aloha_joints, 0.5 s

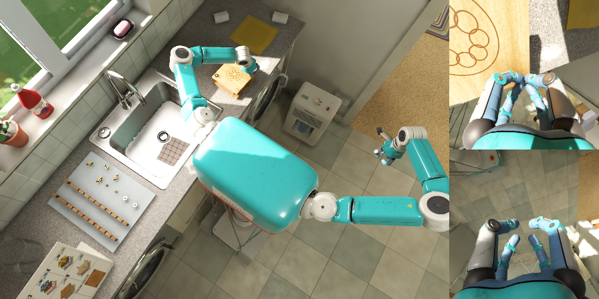R joints 116 84 -118 109 112 -72 96, 419 -380 230, 0 0 -100, 50 -86 0, 26, tips 0 -20 123, 20 0 123, 0 20 123, -20 0 123. L joints 63 72 -74 101 -109 57 88, 528 360 89, 38 -5 -92, 72 65 26, 9, tips 0 11 122, 12 0 122, 0 -12 121, -13 0 122. Torso joints 557. Base. Camera -300 -131 1438, 27 23 -93, 60 -80 -3
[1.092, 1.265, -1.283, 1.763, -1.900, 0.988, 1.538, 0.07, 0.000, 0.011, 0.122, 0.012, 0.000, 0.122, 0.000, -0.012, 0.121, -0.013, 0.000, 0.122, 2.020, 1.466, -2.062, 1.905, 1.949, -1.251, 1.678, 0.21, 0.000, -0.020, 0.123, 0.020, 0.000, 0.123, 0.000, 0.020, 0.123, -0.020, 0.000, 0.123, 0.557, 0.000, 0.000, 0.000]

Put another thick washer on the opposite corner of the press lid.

[1.084, 1.261, -1.285, 1.762, -1.910, 0.980, 1.543, 0.00, 0.000, 0.002, 0.116, 0.000, 0.002, 0.116, -0.001, -0.001, 0.116, 0.001, 0.002, 0.114, 2.020, 1.465, -2.062, 1.905, 1.949, -1.251, 1.678, 0.21, 0.000, -0.020, 0.123, 0.020, 0.000, 0.123, 0.000, 0.020, 0.123, -0.020, 0.000, 0.123, 0.557, 0.000, 0.000, 0.000]
